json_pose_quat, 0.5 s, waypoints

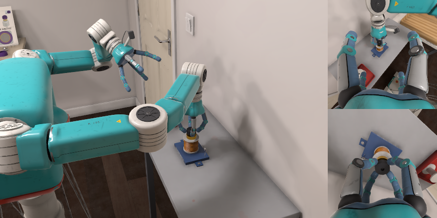R 565 -99 102, -2 2 -100, 28 96 2, 32, tips 0 -23 123, 23 0 123, 0 23 123, -23 0 122. L 438 27 286, 51 -63 -58, -28 -76 58, 126, tips 0 72 123, 73 0 123, 0 -72 123, -73 0 123. Base. Camera 211 -918 711, 26 82 -51, 95 -32 -4
{"right": {"position": [0.565, -0.099, 0.102], "rotation": [0.010, -0.139, -0.990, -0.011], "gripper": 0.032, "thumb": [0.000, -0.023, 0.123], "index": [0.023, 0.000, 0.123], "middle": [0.000, 0.023, 0.123], "ring": [-0.023, 0.000, 0.122]}, "left": {"position": [0.438, 0.027, 0.286], "rotation": [0.342, 0.888, -0.041, 0.306], "gripper": 0.126, "thumb": [0.000, 0.072, 0.123], "index": [0.073, 0.000, 0.123], "middle": [0.000, -0.072, 0.123], "ring": [-0.073, 0.000, 0.123]}, "base": [0.000, 0.000, 0.000]}

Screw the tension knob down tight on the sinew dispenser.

{"right": {"rotation": [0.001, 0.411, -0.912, -0.012], "gripper": 0.046, "thumb": [0.000, -0.030, 0.123], "index": [0.029, 0.000, 0.123], "middle": [0.000, 0.030, 0.123], "ring": [-0.029, 0.000, 0.123]}, "left": {"index": [0.072, 0.000, 0.123], "middle": [0.000, -0.073, 0.123], "ring": [-0.072, 0.000, 0.123]}}
